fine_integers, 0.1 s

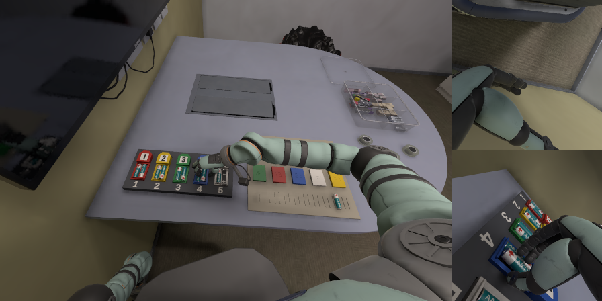R 435 -61 789, 10 21 -97, 34 91 23, 22, tips 12 20 104, 18 55 106, 3 55 105. L 109 304 469, -79 60 -5, 8 19 98, 81, tips 13 10 103, 18 -89 104, 3 -90 105. Base. Head -17 46. Camera 151 -25 1326, 54 -21 -81, -29 -96 5
43473,-6147,78932,5523,30133,3418,2232,1247,2039,10431,1775,5549,10560,268,5514,10526,10897,30431,46874,6548,-17413,-15010,8060,1276,1033,10331,1780,-8904,10426,345,-8953,10525,0,0,0,-2996,7986

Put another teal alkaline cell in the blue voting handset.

43463,-6161,79176,5201,30245,3297,1972,1251,2311,10439,1772,5493,10514,272,5469,10489,10912,30422,46863,6538,-17418,-14997,8060,1276,1033,10331,1780,-8903,10426,345,-8952,10525,0,0,0,-2994,7985
